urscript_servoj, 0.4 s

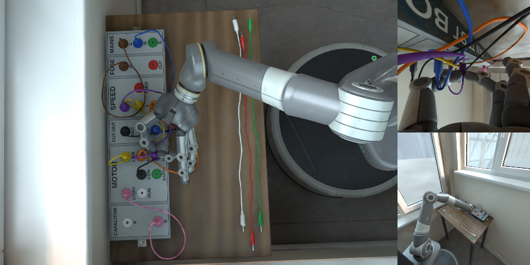R joints -9 32 -51 109 70 86 124, 686 -131 73, 72 48 -50, -54 84 2, 4, tips 0 -15 159, 30 94 176, 0 12 161, -30 102 174. Torso joints 506. Base. Camera 614 12 1373, -4 -11 -99, -90 43 -1
servoj([-0.1570, 0.5498, -0.8866, 1.9096, 1.2183, 1.5083, 2.1603])
rq_move(249)
set_thumb([0.000, -0.015, 0.159])
set_index([0.030, 0.094, 0.176])
set_middle([0.000, 0.012, 0.161])
set_ring([-0.030, 0.102, 0.174])
set_torso([0.506])
set_base([0.000, 0.000, 0.0000])

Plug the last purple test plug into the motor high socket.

servoj([-0.1558, 0.5571, -0.8825, 1.9118, 1.2243, 1.5059, 2.1555])
rq_move(255)
set_thumb([0.000, 0.004, 0.146])
set_index([0.030, 0.095, 0.176])
set_middle([0.000, -0.017, 0.140])
set_ring([-0.030, 0.108, 0.170])
